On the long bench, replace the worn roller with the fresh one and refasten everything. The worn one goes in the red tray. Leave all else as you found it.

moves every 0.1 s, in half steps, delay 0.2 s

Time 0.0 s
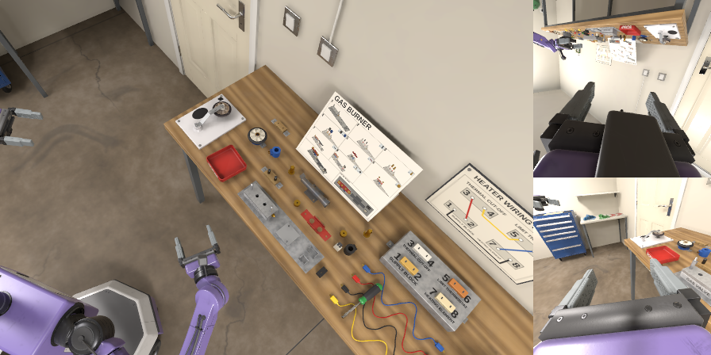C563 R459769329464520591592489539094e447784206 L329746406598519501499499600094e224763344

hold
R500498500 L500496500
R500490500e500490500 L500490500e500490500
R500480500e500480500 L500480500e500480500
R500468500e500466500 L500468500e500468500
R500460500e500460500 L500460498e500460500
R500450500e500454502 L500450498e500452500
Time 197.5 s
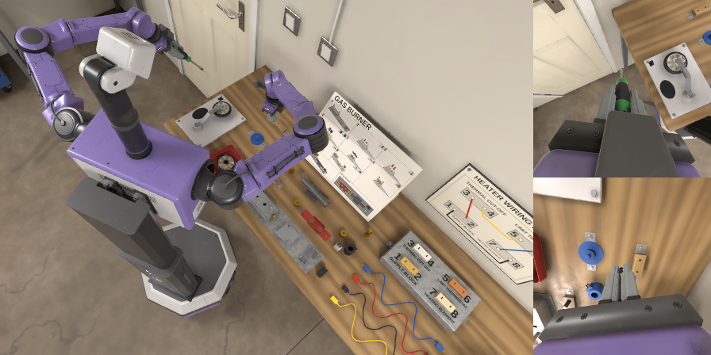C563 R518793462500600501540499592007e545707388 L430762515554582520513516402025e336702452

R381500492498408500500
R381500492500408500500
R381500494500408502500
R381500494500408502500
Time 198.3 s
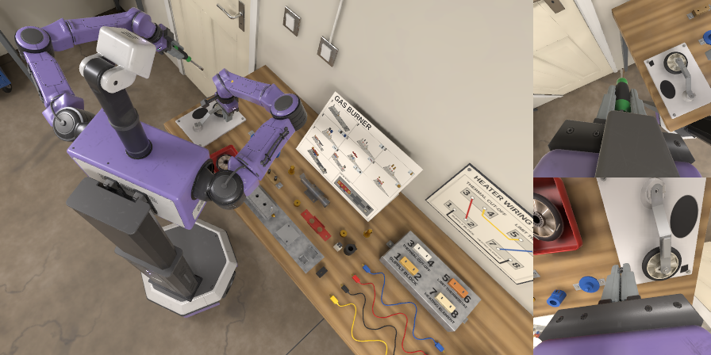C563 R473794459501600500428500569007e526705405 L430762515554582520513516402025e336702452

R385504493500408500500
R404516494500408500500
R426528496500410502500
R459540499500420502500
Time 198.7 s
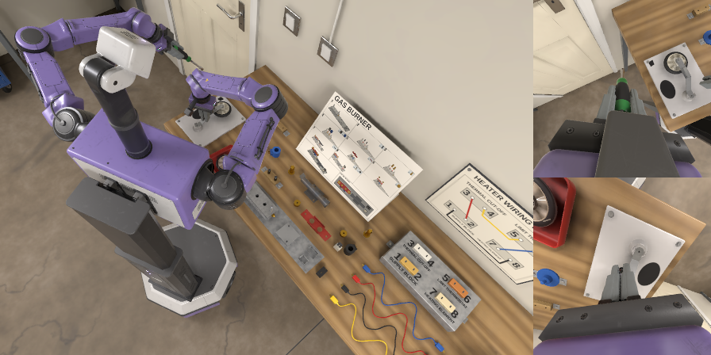C563 R451795458501600500401501515007e512706412 L429762515554582520513516402025e336702452

R484544499500434502500
R498530500500460500500
R502514500500482500500
hold
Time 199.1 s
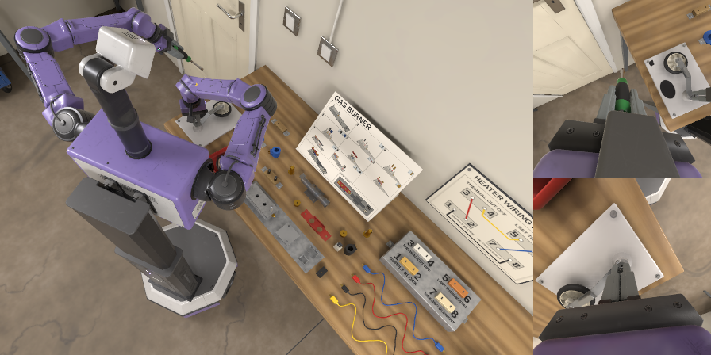C563 R446802458500600500404500471007e507710414 L430762515554582520513516402025e336702452

hold
hold
hold
hold
R500502500
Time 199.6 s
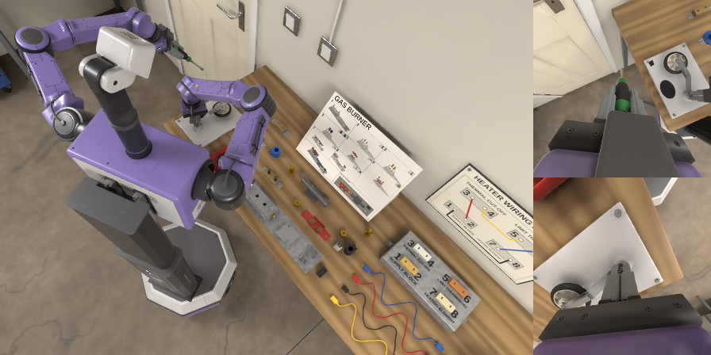C563 R446802458500600500405500470007e507711414 L430762515554582520513516402025e336702452

R500506500
R500510500
R500510500
R500500500
hold
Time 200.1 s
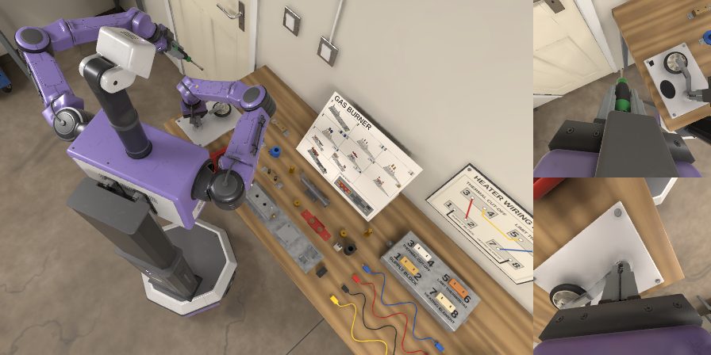C563 R446803458500600500405500470007e507711414 L430762515554582520513516402025e336702452

hold
hold
hold
hold
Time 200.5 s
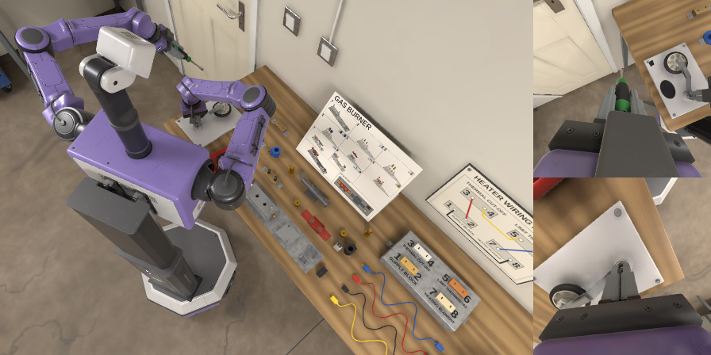C563 R446803458500600500405500470007e507711414 L430762515554582520513516402025e336702452

hold
R498502500
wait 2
R500502498
hold
R502502498
hold
R504502499
hold
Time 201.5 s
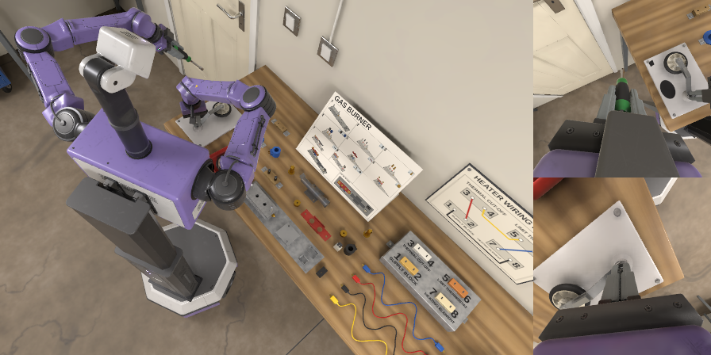C563 R446803458500600500405500470007e507711414 L429762515554582520513516402025e336702452

R502502502
hold
R500502502
hold
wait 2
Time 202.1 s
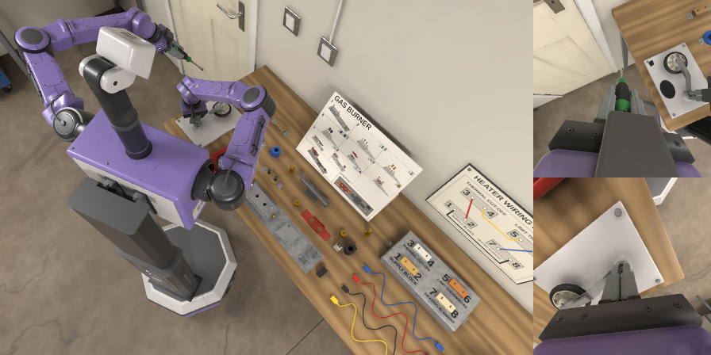C563 R446803458500600500405500470007e507711414 L430762515554582520513516402025e336702452

R498502500
hold
R498502498
hold
R499502496
R501502496
R504502497
hold
R504502499
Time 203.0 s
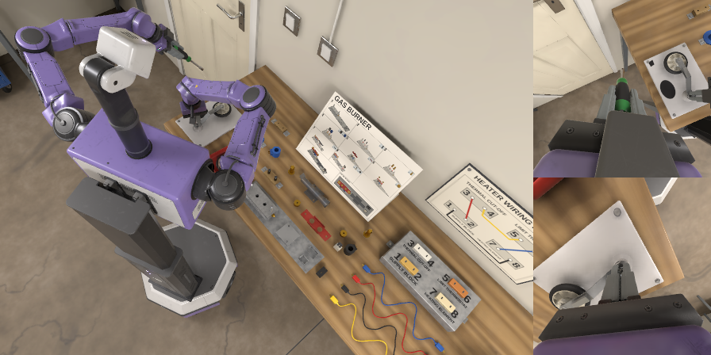C563 R446803458500600501405500470007e507711414 L429762515554582520513516402025e336702452

R502502502
hold
hold
R500500502
hold
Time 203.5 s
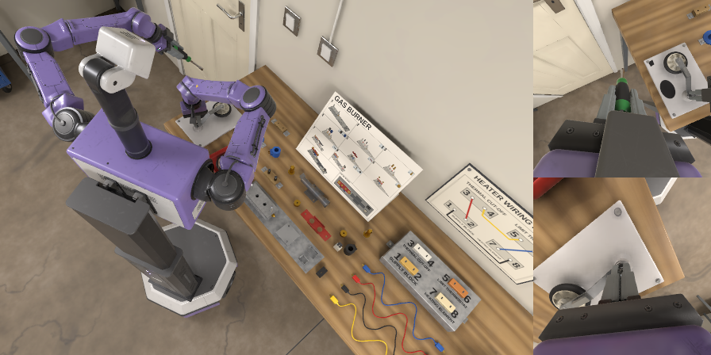C563 R446803458500600500405500470007e507711414 L430762515554582520513516402025e336702452

hold
hold
R500502498
R500504498
R499506496
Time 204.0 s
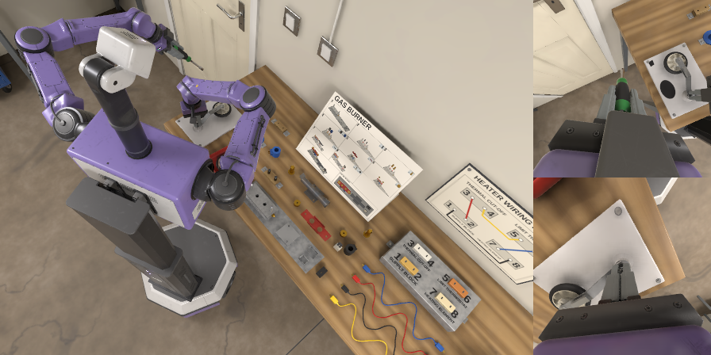C563 R446803459500600500405500470007e507711414 L430762515554582520513516402025e336702452

hold
hold
R502500498500544500500
R502502498500590500500
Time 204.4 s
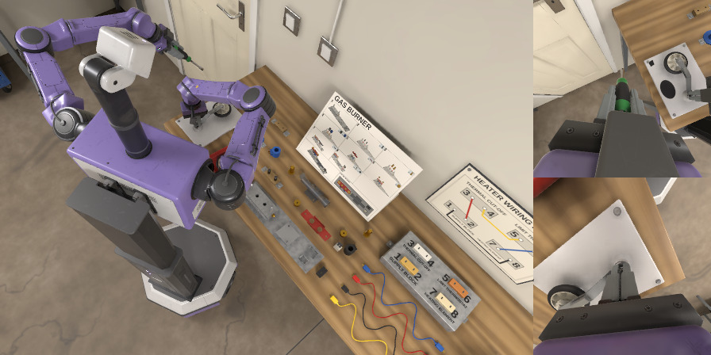C563 R446804459500600500405500470007e507712415 L429762515554582520513516402025e336702452

R502502498500618500500
R502502498500622500500
R500502498500622500500
R500502498500622500500
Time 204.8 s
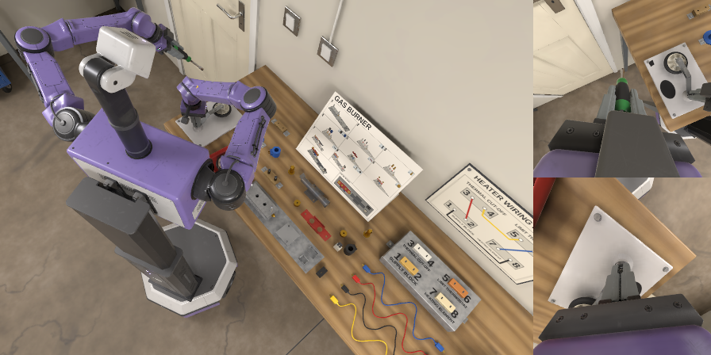C563 R446804459500600500403500524007e508713414 L430762515554582520513516402025e336702452

R500502498500622500500
R500502498500622500500
R500502498500622500500
R500502500500622500500
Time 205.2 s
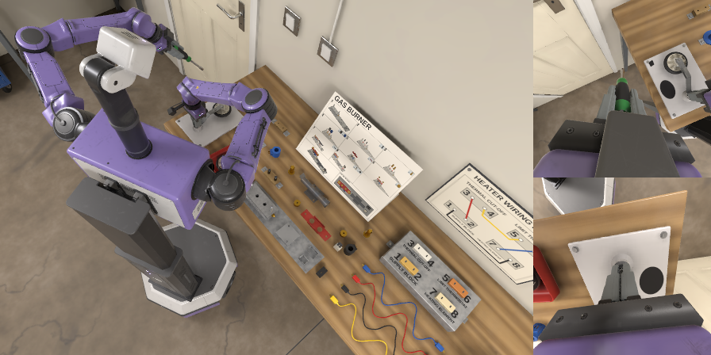C563 R446804458501600500458500591007e509715414 L430762515554582520513516402025e336702452

R498502500500624502500
R498502500502624502500
R498502500502622500500
R498502500500622500500
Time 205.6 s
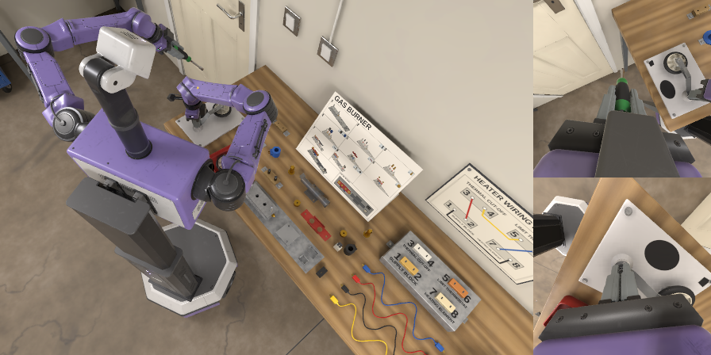C563 R446804458500600500536500593007e510717414 L430762515554582520513516402025e336702452

R498502502500622500500
R500502502502622500500
R500502502502622502500
R500502502502622502500
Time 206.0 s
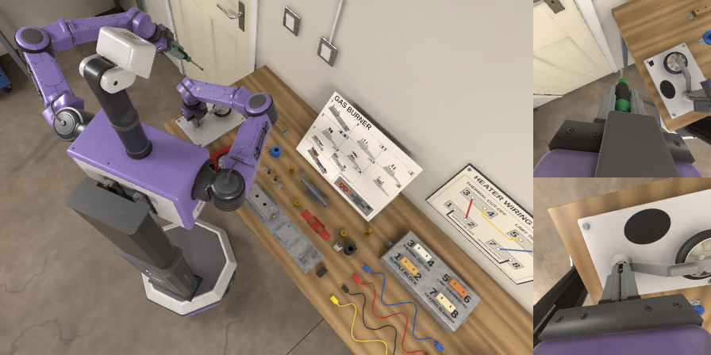C563 R446804458501600500588499548007e510720414 L430762515554582520513516402025e336702452

R500502502500622500500
R500502502500622500500
R500502502502622500500
R502502502502622500500
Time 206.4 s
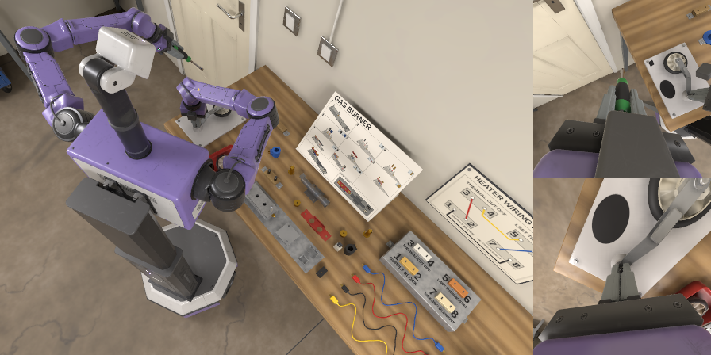C563 R446804458500600500592499461007e512724413 L429762515554582520513516402025e336702452

R502502502502622500500
R502502502500622500500
R502502502500622500500
R502502502500622500500
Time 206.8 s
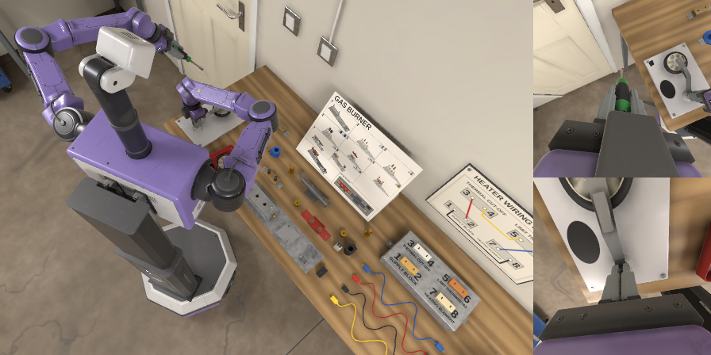C563 R446804458501600500537500407007e513728413 L429762515554582520513516402025e336702452

R502502500502622500500
R502502500502614500500
R502502500500578500500
hold
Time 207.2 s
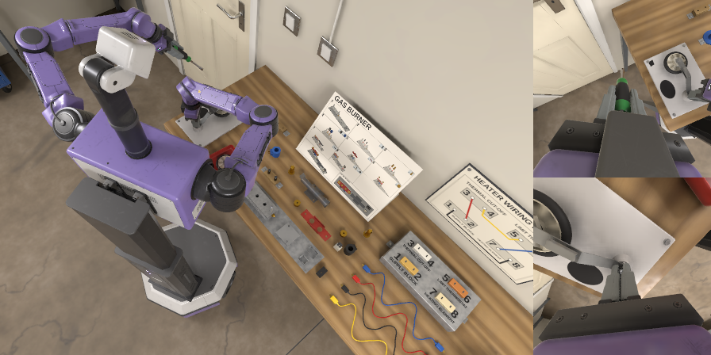C563 R446804458501600500460501408007e513733412 L429762515554582520513516402025e336702452

hold
hold
R502502500500500500508
hold
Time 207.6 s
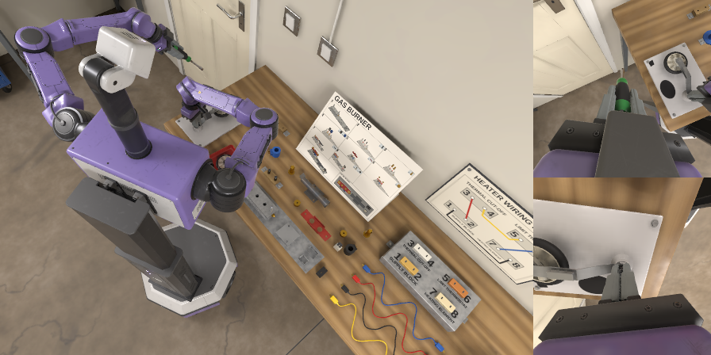C563 R446804458501600500446500416007e513734411 L429762515554582520513516402025e336702452

hold
hold
R500502498500490500500
R500502498500454500500
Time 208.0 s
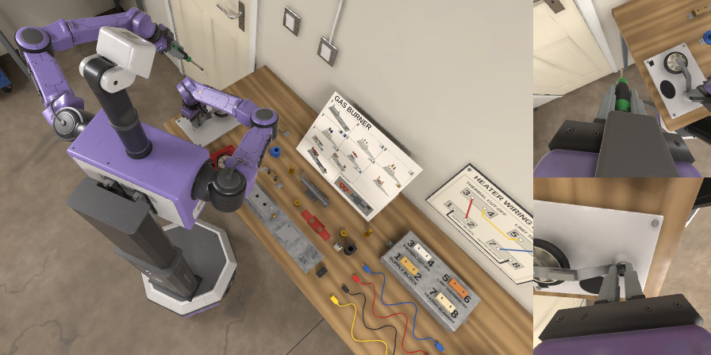C563 R446804459501600500446501416015e513734411 L430762515554582520513516402025e336702452

R502502498500412500500
R502502498500384500500
R500498498498376500500
R500498498498376500500
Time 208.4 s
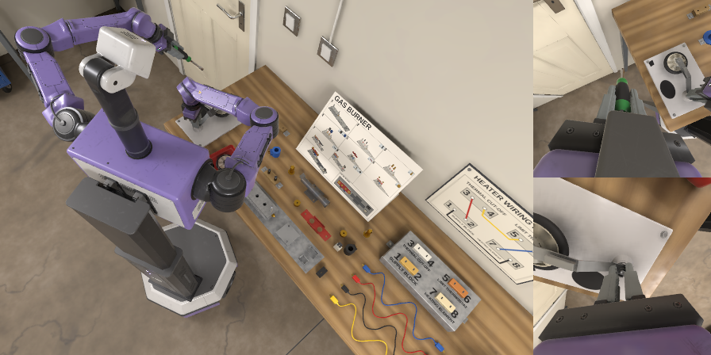C563 R446805458500600500499500400015e513731412 L430762515554582520513516402025e336702452

R498498500500378500500
R500500500500378500500
R500500500500378500500
R502500500500378500500
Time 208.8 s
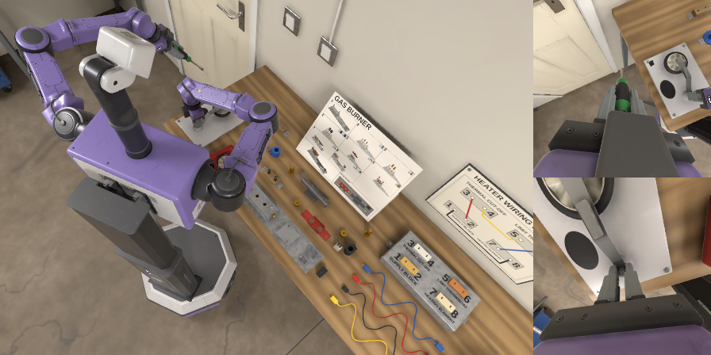C563 R446805458501600500572500430015e512726413 L430762515554582520513516402025e336702452

R500500500500378500500
R500498500500378500500
R500498500500376500500
R500498500500376500500
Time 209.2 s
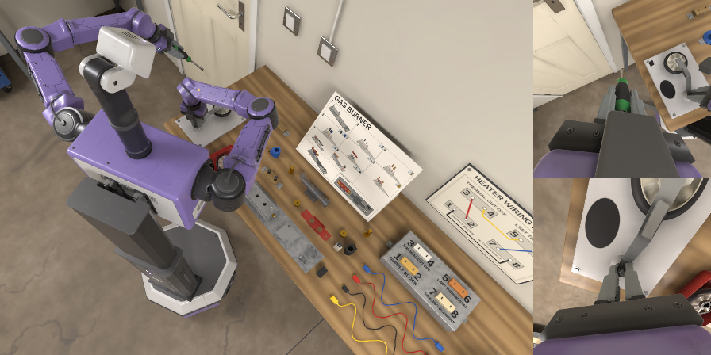C563 R446805458500600501600500503015e511722414 L430762515554582520513516402025e336702452

R500500498500378500500
R500500500498378500500
R500500500498378500500
R502500500500378500500
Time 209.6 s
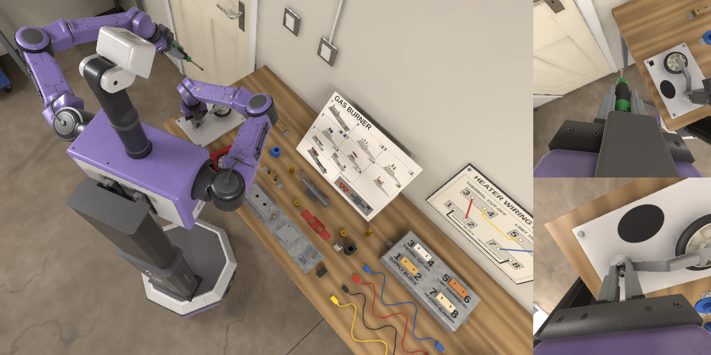C563 R446804458500600500574500567015e510719414 L430762515554582520513516402025e336702452

R500498500500378500500
R500500498500376500500
R500500498500376500500
R500500500500378500500
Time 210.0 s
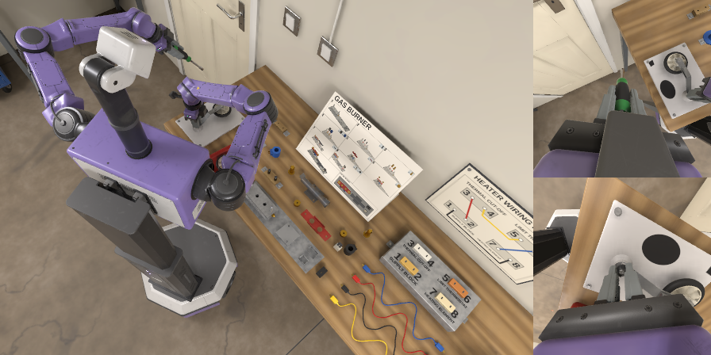C563 R446805458500600500503500600015e509716414 L430762515554582520513516402025e336702452

R500500500500378500500
R500500500500378500500
R500498500500378500500
R502498500500378498500
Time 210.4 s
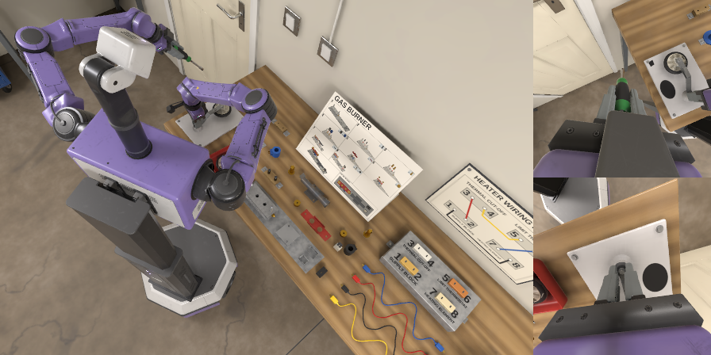C563 R446805458500600501423500564015e508714414 L430762515554582520513516402025e336702452

R500500500500384498500
R500500498500422500500
R500498500500464500500
hold
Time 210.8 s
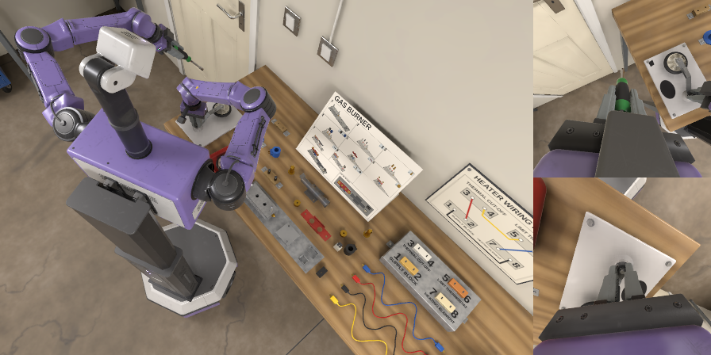C563 R446805458500600501400500506015e507713415 L429762515554582520513516402025e336702452

hold
hold
R500500498500500500492
hold
hold
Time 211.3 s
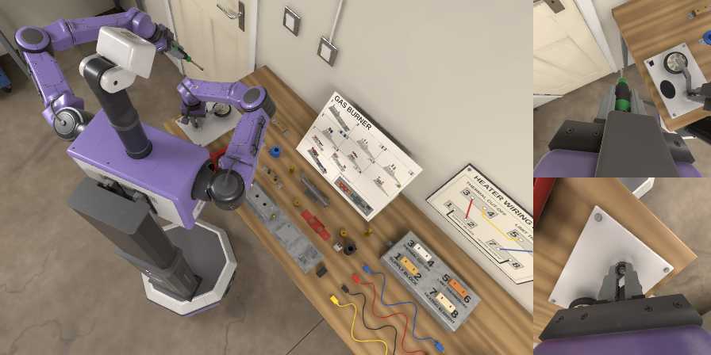C563 R446804458500600501400500504015e507712415 L430762515554582520513516402025e336702452

R500500500500500500497
R500500500500524500500
R500500500500566500500
R500500500500604500500
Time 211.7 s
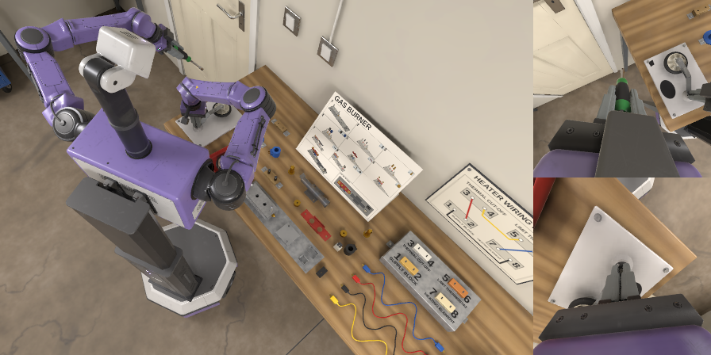C563 R446804458500600501400500505007e507712415 L429762515554582520513516402025e336702452

R500500500500620500500
R500500500500622502500
R500500500500622502500
R500500500500622500500
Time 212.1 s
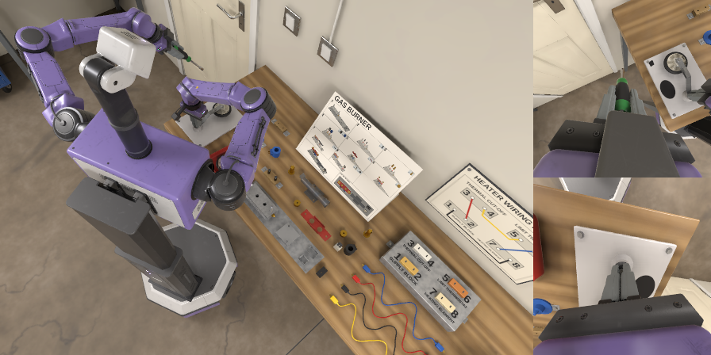C563 R446804458501600500424500565007e508714414 L430762515554582520513516402025e336702452

R500500500500624500500
R500500500502624500500
R500500500502622500500
R500500500502622500500
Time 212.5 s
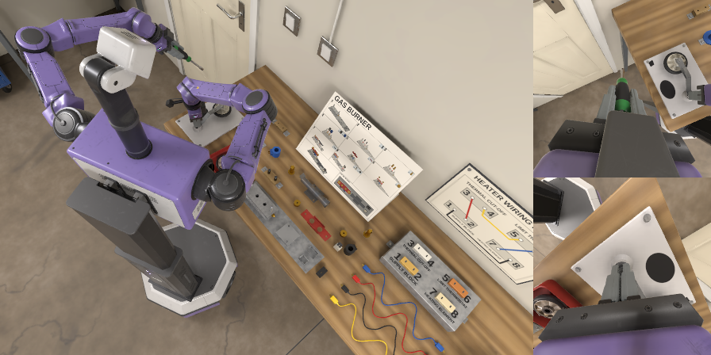C563 R446804458500600500504500600007e509716414 L430762515554582520513516402025e336702452

R500500500500622500500
R500500500500624500500
R500500500502624500500
R500500500502622500500
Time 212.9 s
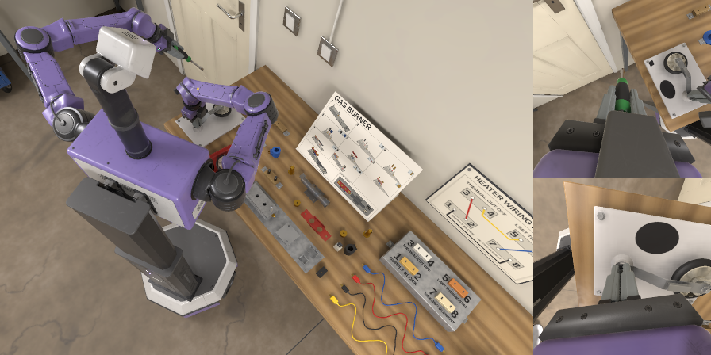C563 R446804458500600500575500567007e510719414 L430762515554582520513516402025e336702452

R500500500502622500500
R500500500500622500500
R500500500502624500500
R500500500502624500500
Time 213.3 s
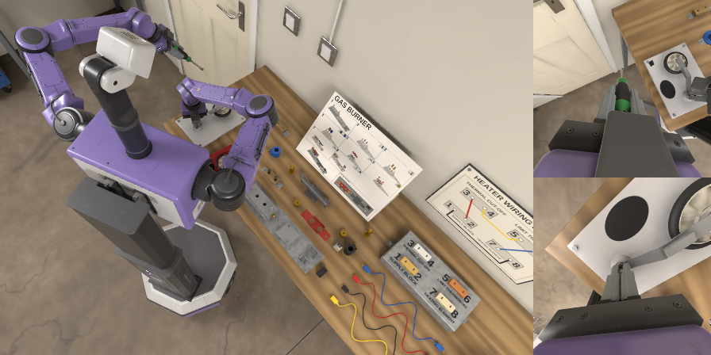C563 R446804458501600500600499502007e511722414 L429762515554582520513516402025e336702452

R500500500502622500500
R500500500500622502500
R502500500500622502500
R502500500500622500500
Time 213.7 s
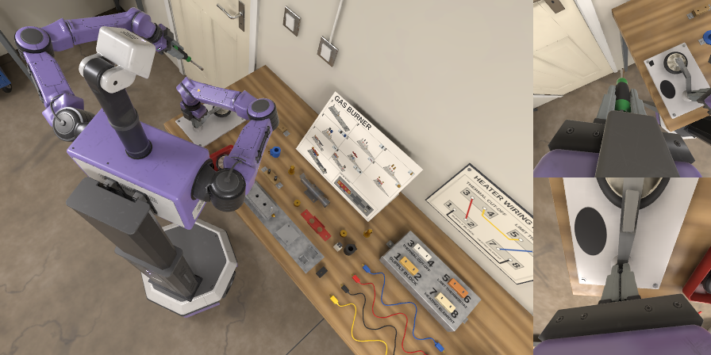C563 R446805458501600500564500423007e512726413 L429762515554582520513516402025e336702452

R502500500500622500500
R502500500500624500500
R502500500502624500500
R502500500500598500500
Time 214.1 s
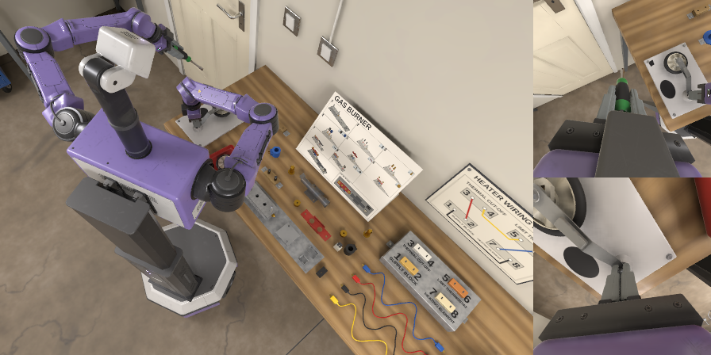C563 R446805458500600500488500401007e513731412 L429762515554582520513516402025e336702452

R502500500500556500500
hold
hold
hold
